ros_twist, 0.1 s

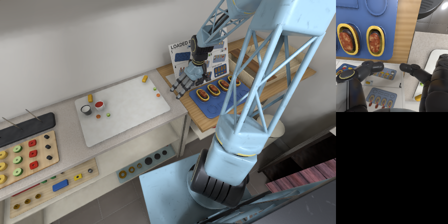R 563 -184 98, 4 0 -100, -17 98 -1, 37, tips 0 -32 158, 30 122 160, 0 29 160, -30 124 157. Camera 8 178 761, 54 -20 -82, -35 -94 0

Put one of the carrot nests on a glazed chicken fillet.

twist: {linear: {x: 0.068, y: 0.170, z: -0.017}, angular: {x: -0.03, y: 0.06, z: -0.75}}
gripper: {position: 0.037}
thumb: {thumb_x: 0.000, thumb_y: 0.000, thumb_z: 0.000}
index: {index_x: 0.000, index_y: 0.000, index_z: 0.000}
middle: {middle_x: 0.000, middle_y: 0.000, middle_z: 0.000}
ring: {ring_x: 0.000, ring_y: 0.000, ring_z: 0.000}
